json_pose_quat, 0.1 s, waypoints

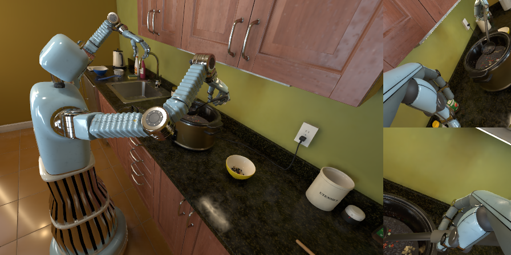R 636 -307 334, -11 26 -96, 98 -12 -14, 12, tips 17 74 126, 25 105 127, 6 99 125, -11 97 122, -27 100 105. L 530 311 419, 0 0 -100, -71 71 0, 46, tips 16 -58 127, 25 -120 127, 6 -121 127, -11 -121 123, -27 -124 106. Camera 25 -849 652, 58 63 -52, 78 -61 13
{"right": {"position": [0.636, -0.307, 0.334], "rotation": [0.135, -0.745, -0.651, -0.047], "gripper": 0.012, "thumb": [0.017, 0.074, 0.126], "index": [0.025, 0.105, 0.127], "middle": [0.006, 0.099, 0.125], "ring": [-0.011, 0.097, 0.122], "little": [-0.027, 0.100, 0.105]}, "left": {"position": [0.530, 0.311, 0.419], "rotation": [0.001, 0.383, -0.924, 0.000], "gripper": 0.046, "thumb": [0.016, -0.058, 0.127], "index": [0.025, -0.120, 0.127], "middle": [0.006, -0.121, 0.127], "ring": [-0.011, -0.121, 0.123], "little": [-0.027, -0.124, 0.106]}}

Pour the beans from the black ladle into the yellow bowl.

{"right": {"position": [0.632, -0.325, 0.335], "rotation": [0.154, -0.746, -0.644, -0.068], "gripper": 0.000, "thumb": [0.020, 0.086, 0.122], "index": [0.023, 0.090, 0.122], "middle": [0.006, 0.098, 0.124], "ring": [-0.011, 0.097, 0.121]}, "left": {"rotation": [-0.001, 0.385, -0.923, -0.003]}}
